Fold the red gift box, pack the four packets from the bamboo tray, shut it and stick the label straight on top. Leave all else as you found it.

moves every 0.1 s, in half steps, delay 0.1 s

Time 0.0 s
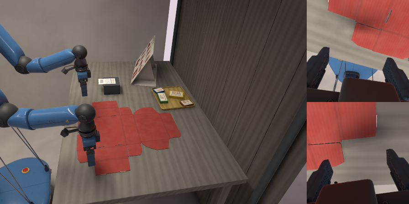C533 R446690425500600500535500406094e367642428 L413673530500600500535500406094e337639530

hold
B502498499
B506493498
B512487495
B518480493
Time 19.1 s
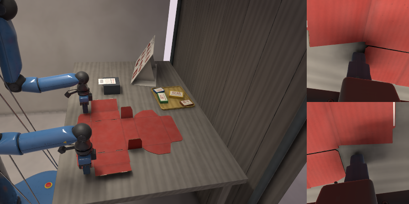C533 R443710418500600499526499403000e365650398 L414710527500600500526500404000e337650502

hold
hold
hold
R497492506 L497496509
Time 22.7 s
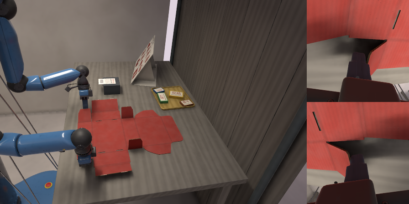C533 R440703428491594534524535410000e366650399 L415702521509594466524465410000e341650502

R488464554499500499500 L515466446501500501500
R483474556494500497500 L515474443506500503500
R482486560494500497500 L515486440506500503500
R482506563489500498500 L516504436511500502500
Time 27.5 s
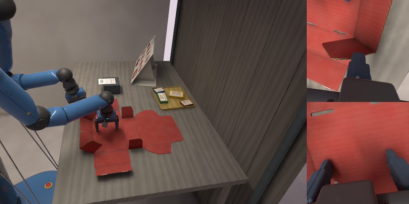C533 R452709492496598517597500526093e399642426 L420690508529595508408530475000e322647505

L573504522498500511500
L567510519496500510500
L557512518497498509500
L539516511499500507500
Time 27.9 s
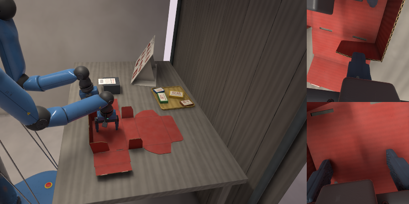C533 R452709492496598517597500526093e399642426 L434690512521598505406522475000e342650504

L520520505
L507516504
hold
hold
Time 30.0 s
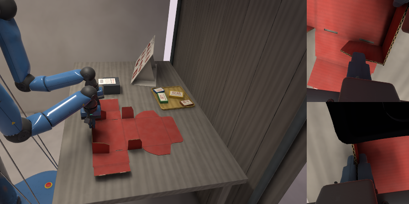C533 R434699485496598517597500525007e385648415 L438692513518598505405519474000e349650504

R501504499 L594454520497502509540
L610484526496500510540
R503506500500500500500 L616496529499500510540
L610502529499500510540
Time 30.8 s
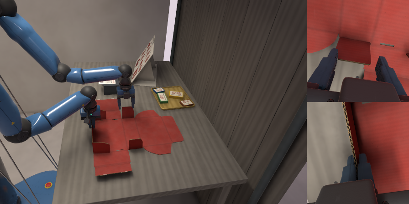C533 R433699485496598517597500525007e384648414 L475690522504600501403504476066e394636511

L487558496
L471518492
L470490491500500500500
L471480492
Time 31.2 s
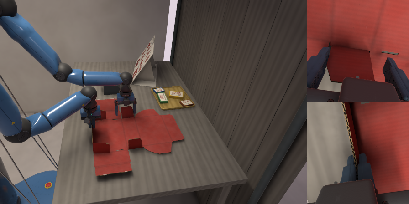C533 R434699485496598517597500525007e384648414 L473701521501600500403501476094e395635511

L469474493
L464470491
L456470489
L449476488
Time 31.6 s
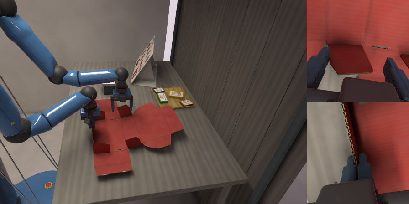C533 R433699484496598517597500526007e384648414 L468694520502600500403502476094e389639510

L443482485
L440490485
L440498485
L440508485
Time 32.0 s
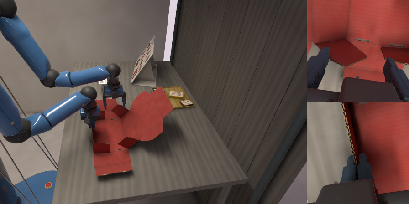C533 R433699484496598517597500526007e384648414 L459689517502600501403502476094e380643508

L444514486
L451520487499500504484
L464524491
L474526495
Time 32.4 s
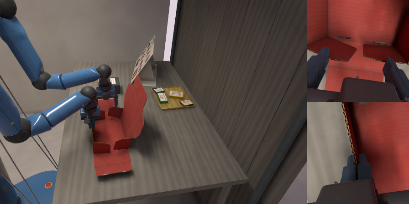C533 R433699484496598517597500526007e384648414 L447690514502600501403502476094e369647507

L487526496
L497524494
L507520490
L511520483
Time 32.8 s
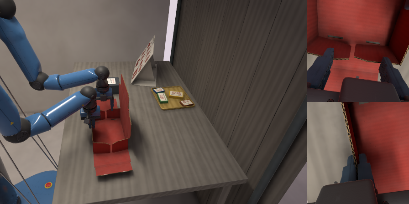C533 R433699484496598517597499526007e385648414 L444692514500600500403500476080e367647506

L511520483499498499500
hold
hold
hold
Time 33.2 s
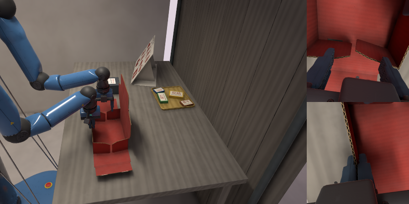C533 R433699484496598517597499525007e385648414 L445692511499600501403499476078e368647506

hold
hold
R503506497499500501523
R501500496
R501494493500498500500
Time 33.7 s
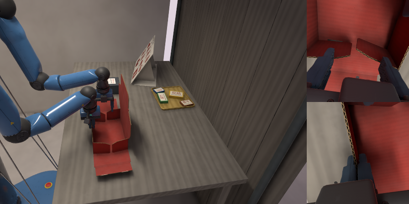C533 R433699484496598517597500526007e385648414 L445692511499600500403500476078e367647506

R501482490500498497500
R509440484505500486500
R522410477509506476478
R537426452511526485500
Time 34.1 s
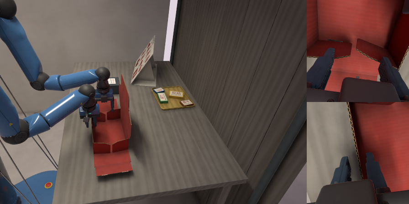C533 R434693482500598519596495527030e383649412 L445692511500600500403500476078e367647506

R547460426514544502500
R552482415517552514500
R554492413518556519500
R554496416516556521500
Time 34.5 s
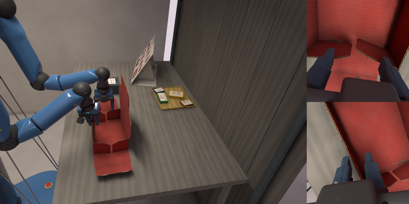C533 R441682470509596526599489504025e378650405 L445692511500600500403500476078e367647506

R552498418516556521500
R551498416516556521500
R552500415516554521500
R556504410514554524500
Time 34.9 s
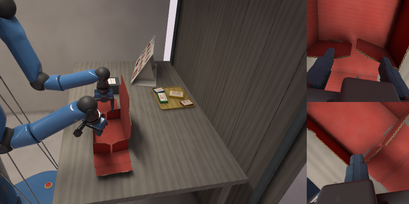C533 R453680449508593537590510457000e377650402 L445692511500600500403500476078e367647506

R558510406512552525500
R558518403512548528500
R558526403511546529500
R556532405510542531500
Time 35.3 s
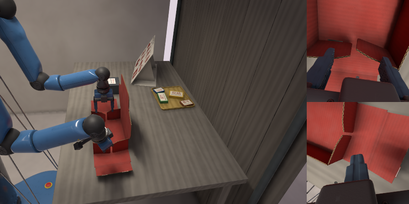C533 R464682428506589545563531429000e384649400 L445692511500600500403500476078e367647506

R554538408510540531500
R544556429507534525500
R531576458503524520500
R514590494500512511500
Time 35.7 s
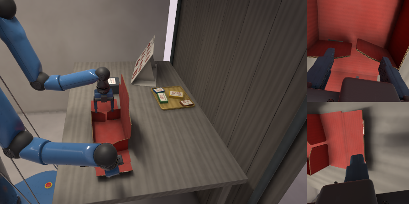C533 R475691409501586551531548418000e397647395 L445692511500600500403500476078e367647506

R502588518500504503500
R499556518
R500520508
hold
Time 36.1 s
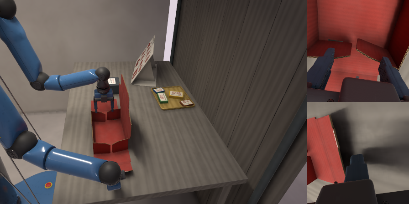C533 R476707409500585552524551417000e399646394 L445692511500600500403500476078e367647506

hold
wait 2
R504502501
R506502503
R506502503
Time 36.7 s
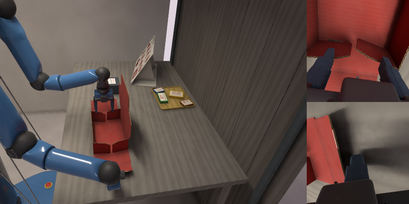C533 R476707409500586552524550417000e399646395 L445692511500600500403500476078e367647506

hold
R504502501
hold
R498502523500502500500
R485502568501504496500
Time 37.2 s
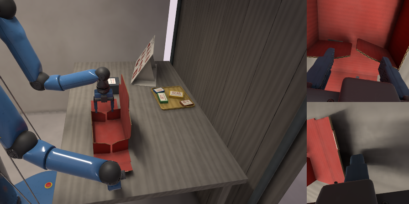C533 R476707410500586552524550417000e399646395 L445692511500600500403500476078e367647506

R478496594501504493500
R479486581498504493500
R480478566497506489500
R485460549494508480500
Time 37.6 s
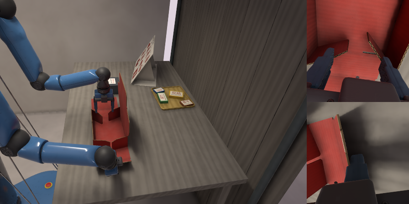C533 R473703425508586551524548416000e390648399 L445692511499600501403499476079e368647506

R484452543487508479500
R486448547478504482500
R486450553474500487540
R487462549470498491540
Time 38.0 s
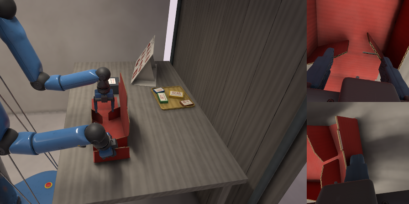C533 R470692434521590539525533409000e379650401 L445692511499600501403499476080e368647506

R489472547471498492540
R489482547474500492540
R490490546474500492540
R493498543476500494540
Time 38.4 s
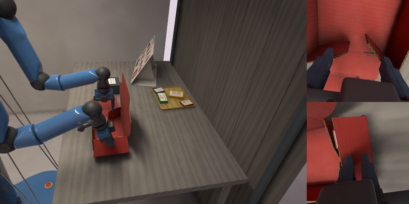C533 R466686444527594518527511404022e379650403 L446692512500600501403500476077e368647506

R493508540483500495540
R493518537493500499536
R494528530
R496538521
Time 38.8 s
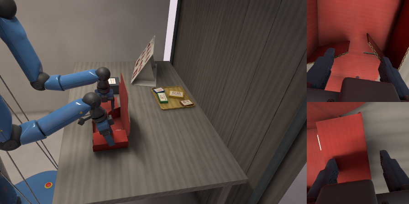C533 R464688452530595508527500404079e381649405 L446692511500600501403500476077e368647506

R500544508
R503556497
R510572493498500496460
R522582491498500482460
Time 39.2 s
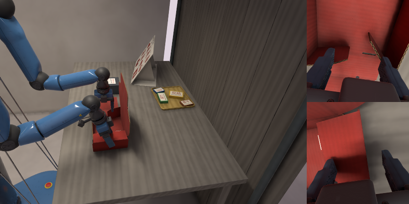C533 R464691454531594513528504404079e381649405 L445692510500600500403500476077e368647506

R511508505499500501500 L510506507499500501500 B500500500
R511506505497500500510 L510506507
hold
R500510494493502499513
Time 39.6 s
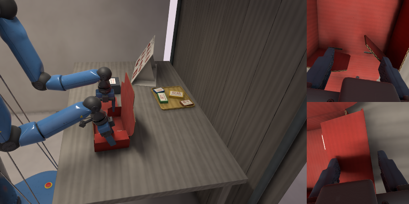C533 R466691456531594516529507405059e380650405 L447692511498600499403498476078e369647506

L494506497
hold
R500510492493500499500
hold
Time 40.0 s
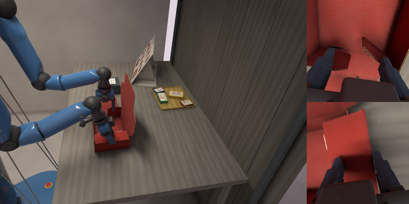C533 R466691455531594516528508404060e380650405 L446692511499600500403499476078e369647506

hold
hold
L499506501501500499500
hold
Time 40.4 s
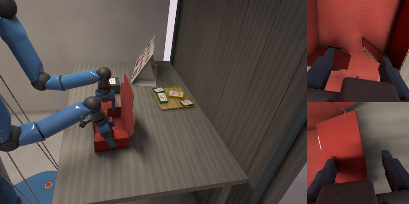C533 R465691455531594514528506404079e380650405 L446692511499600500403499476078e369647506

hold
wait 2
L497504503
L489492517500494497500
L483484530500490497500
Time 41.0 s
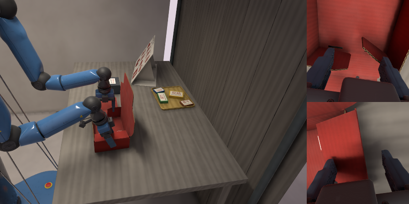C533 R465691455531594514528505404079e380650405 L446692511499600500403499476078e369647506

L484502532500494497500
L488524524
L492526512
L493528499
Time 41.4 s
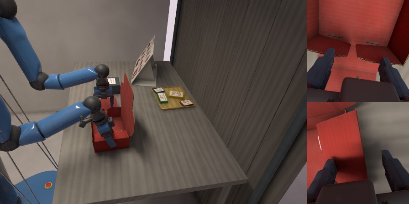C533 R465691455531594514528505404079e380650405 L444691517501600500404501471077e366648507

L497528489
R500504500499500501479 L497528483
R499502504506498505500 L495528485
R497500506512498508500
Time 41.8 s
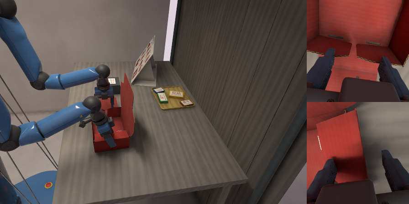C533 R465691455531594514528505404079e380649405 L445691516500600500404500472076e367647507

R499498507516498509500
R496498510516498509500
R496498516511498505500
R495500523506500503500
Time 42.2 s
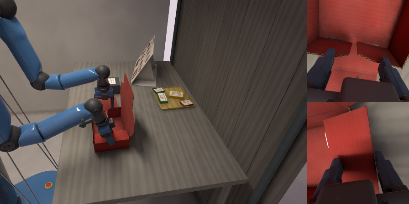C533 R464691456525594525528517406058e381650404 L445691516500600500404500472076e367647507

R494500524504500501500
R495500523504500501500
R498500514
hold
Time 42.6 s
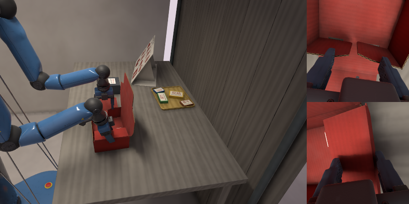C533 R463691461524593529528522407058e381649405 L445691515500600500404500472076e367647507

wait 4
R500500503
hold
hold
R501508501493500499500 L491526497500498500494
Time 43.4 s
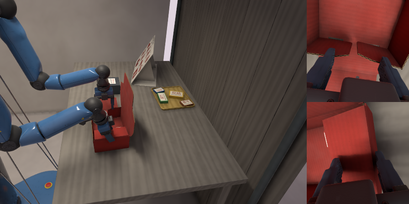C533 R463691461524593529528522407058e381649405 L445691515500600500404500472076e367647507

R501516501484500496500 L493526499
R500524500480500495500
R500528500479500494500 L494526500
R503532500479500494500
